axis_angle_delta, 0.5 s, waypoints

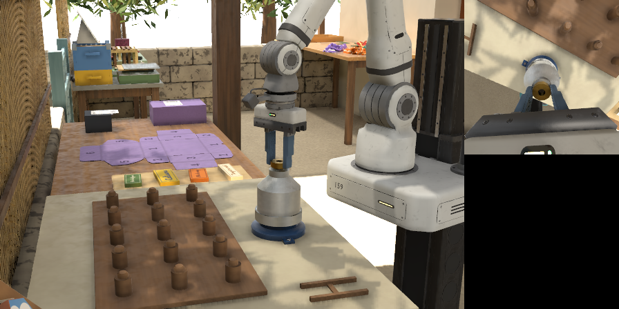R 391 -3 156, 0 0 -100, 23 -97 0, 36. Camera 1128 961 511, -52 -81 -27, -84 54 -1

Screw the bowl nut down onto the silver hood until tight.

position: -0.1 -0.1 0.0; rotation: 0.01 0.03 -1.00 0.8; gripper: 5.1
